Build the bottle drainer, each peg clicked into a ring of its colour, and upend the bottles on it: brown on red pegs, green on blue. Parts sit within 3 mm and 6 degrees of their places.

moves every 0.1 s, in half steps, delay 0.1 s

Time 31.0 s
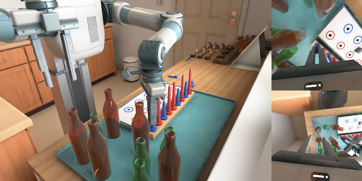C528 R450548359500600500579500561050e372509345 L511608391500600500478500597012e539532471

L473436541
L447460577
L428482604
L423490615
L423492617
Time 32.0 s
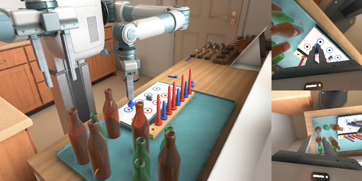C528 R450548359500600500579500561050e372509345 L488599423500600499478501597013e549528483

hold
hold
hold
hold
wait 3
L498512504
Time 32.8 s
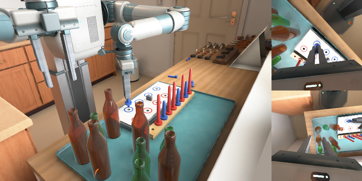C528 R450548359500600500579500561050e372509345 L487599425500600500478500597013e549528483

L498528504
L498540504
L498542504
L499538502
L499538502
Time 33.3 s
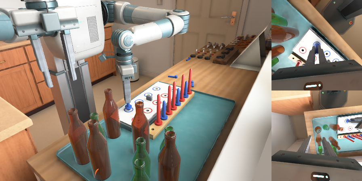C528 R450548359500600500579500561050e372509345 L487606425500600500478500597013e549533483

L499532502
L499532502
hold
L501524503
L501510503
L501496503
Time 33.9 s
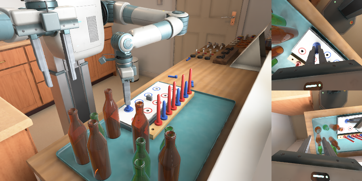C528 R450548360500600500579500561050e372509345 L486607425500600500478500597013e549534483

L501492503
L501492503500500500500
hold
hold
hold
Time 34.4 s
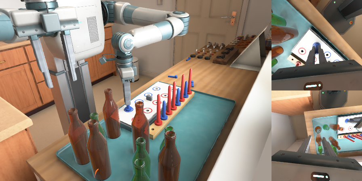C528 R450548359500600500579500561050e372509345 L486607425500600500478500598013e549534483

L501492503500500500513
hold
hold
hold
L499496502500500500510
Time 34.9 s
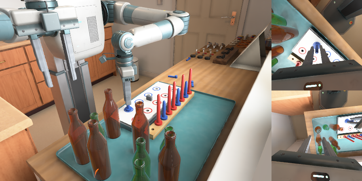C528 R450548359500600500579500561050e372509345 L487606425500600500478500597026e549533483

L499474502
L500444500e502458496
L510416491
L526402481
L548410460
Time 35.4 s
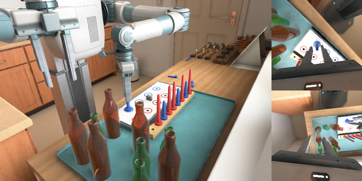C528 R450548359500600500579500561050e372509345 L488597424500600500478500598036e549524483

L566426444
L578444432
L585454430
L589464428
L590474430499500497500
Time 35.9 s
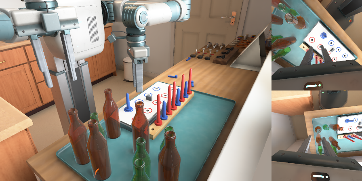C528 R450548359500600500579500561050e372509345 L503583411499600500478499597036e549517482

L579486439
L565494452
L541498470
L522498485
hold
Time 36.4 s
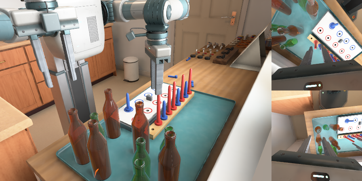C528 R450548359500600500579500561050e372509345 L517580400500600501478499598036e547516479

L502498501
hold
hold
hold
L498518504
L498538504
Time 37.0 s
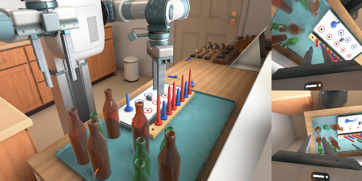C528 R450548359500600500579500561050e372509345 L518581399500600500478500598036e547516479

L499564502
L501576503
L502574501
L501560503
L499536502
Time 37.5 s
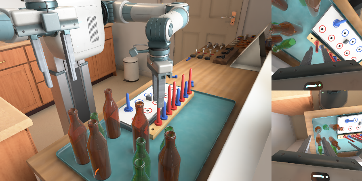C528 R450548359500600500579500561050e372509345 L518595399500600500478500597036e547525479

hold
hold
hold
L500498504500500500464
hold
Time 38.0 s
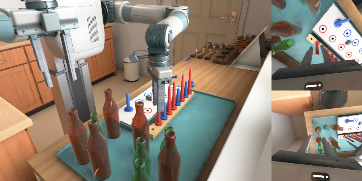C528 R450548359500600500579500561050e372509345 L518598399500600500478500598018e546526479

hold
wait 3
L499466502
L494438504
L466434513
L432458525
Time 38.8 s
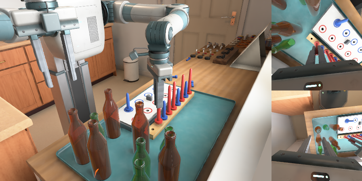C528 R450548359500600500579500561050e372509345 L517592399500600500478500597012e547522479

L408480531
L402488534
L415496528
L438502523
L460506515
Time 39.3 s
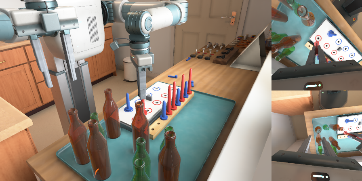C528 R450548359500600500579500561050e372509345 L499588405501600500478500597011e544520476

hold
hold
hold
L498498504
hold
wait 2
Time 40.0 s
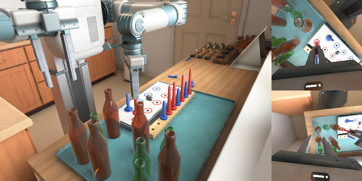C528 R450548359500600500579500561050e372509345 L496589406500600500478500598011e544521476

hold
L499512502
L498528504
L498540504
L498542504
L499538502
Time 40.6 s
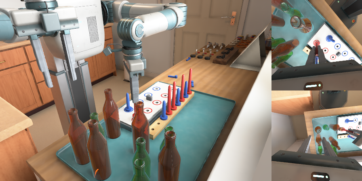C528 R450548359500600500579500561050e372509345 L496594406500600500478500598011e544524476

L498538504
L499532502
L501530503
L501526503499500502500
L499524502
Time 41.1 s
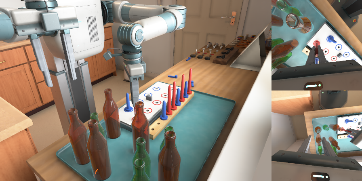C528 R450548360500600500579500561050e372509345 L496597406500600500478500598011e544526476

L499510502
L498496504
L498494504
hold
hold
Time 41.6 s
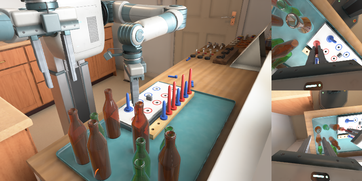C528 R450549359499600500579500561050e372509345 L496597406500600500478500597011e544526476

hold
hold
L499494502500500500514
hold
hold
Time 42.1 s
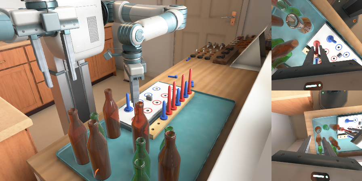C528 R450548359500600500579500561050e372508345 L495596406500600500478500597025e544525476

hold
L503498503500500500510
L522496505
L543494506
L571490507
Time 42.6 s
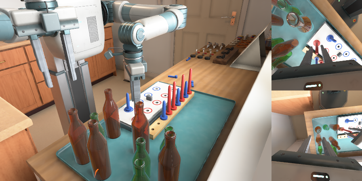C528 R450548359500600500579500561050e372509345 L499596406501600500478500597035e545525477

L588488508
L601486509
L601486509
L588488508
L569490506
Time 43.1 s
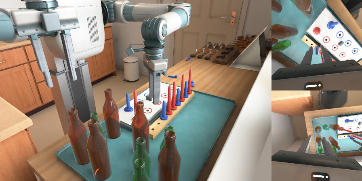C528 R450548359500600500579500561050e372509345 L519594407500600500478500597035e551524486

L541494505
L521496503
hold
hold
hold
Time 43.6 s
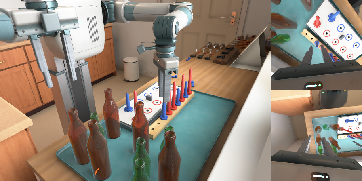C528 R450548359500600500579500561050e372509345 L524593407500600500478500597035e553523488

L500498504
hold
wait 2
L499528502
L498558504
L498584504499500502500
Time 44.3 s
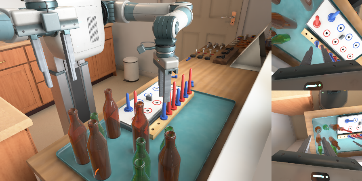C528 R450548359500600500579500561050e372509345 L524595408501600500478500597035e553526488

L500582504
L500556504
L500526504
hold
hold
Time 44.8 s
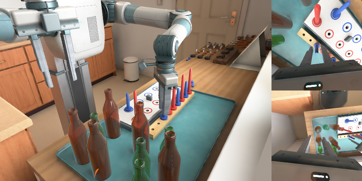C528 R450548359500600500579500561050e372509345 L524608408500600500478500597035e552532488

L499498502500500500464
hold
hold
hold
L498498504
hold
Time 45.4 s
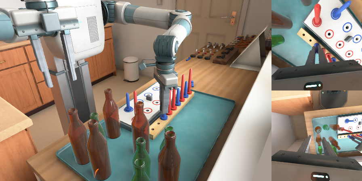C528 R450548359500600500579500561050e372509345 L524608408500600500478500597013e552532488

hold
hold
L501466503
L496438509
L472436538
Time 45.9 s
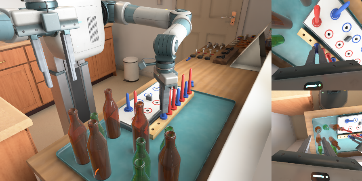C528 R450548359500600500579500561050e372509345 L524604408500600500478500597013e553530489

L446460574
L427484601
L419490611
L418492612
L419494609
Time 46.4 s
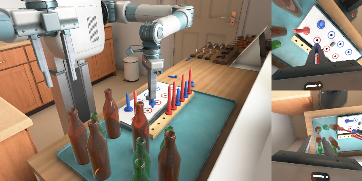C528 R450548359500600500579500561050e372509345 L510599426500600499478501597013e558527497

L430500596e510502522
L444506578e505506513
L465508550e503506508
L482506527e501506503
hold
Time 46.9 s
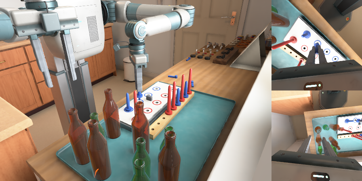C528 R450548359500600500579500561050e371508345 L499599441500600500478500598013e560528501

hold
L498498504
hold
hold
hold
hold
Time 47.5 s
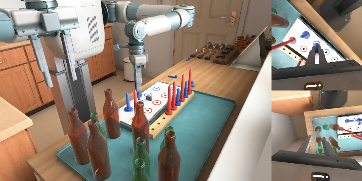C528 R450548359500600500579500561050e372509345 L499599441500600500478500597013e560528501

L499512502499500497500
L498528504500500496500
L498540504
L498542504
L499538502
L499536502
